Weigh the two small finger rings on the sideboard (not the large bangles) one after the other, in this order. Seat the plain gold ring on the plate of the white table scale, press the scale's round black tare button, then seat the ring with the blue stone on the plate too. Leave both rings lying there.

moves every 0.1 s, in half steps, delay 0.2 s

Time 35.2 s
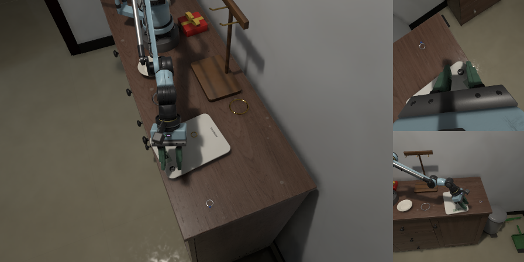C556 R473700351499586449400500502036

R500506500
R500510502
R498514502
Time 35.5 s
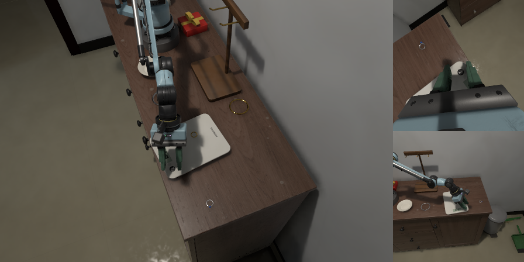C556 R473700351499586449400500502036

R498516500
R498518500
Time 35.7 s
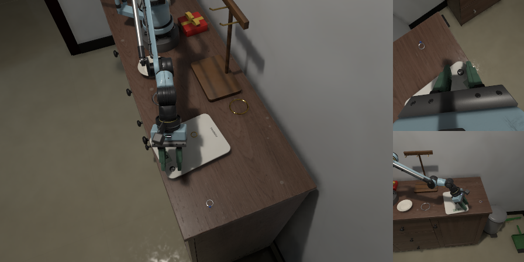C556 R473701351499586449400500502036

R500516500
R500512500
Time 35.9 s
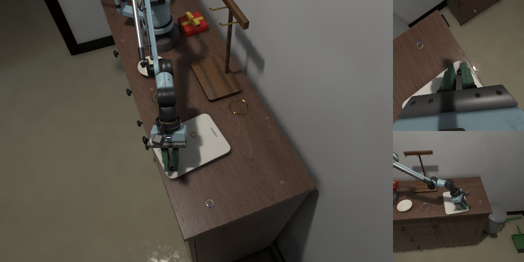C556 R473703351499586449400500502010

R500508500
R500506500
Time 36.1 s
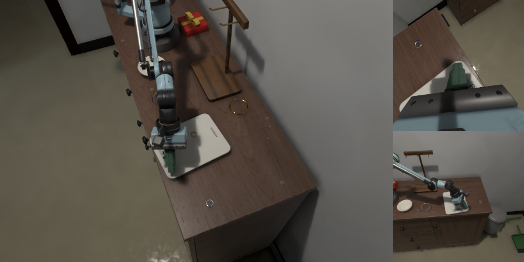C556 R473705351499586449400500502000

hold
hold
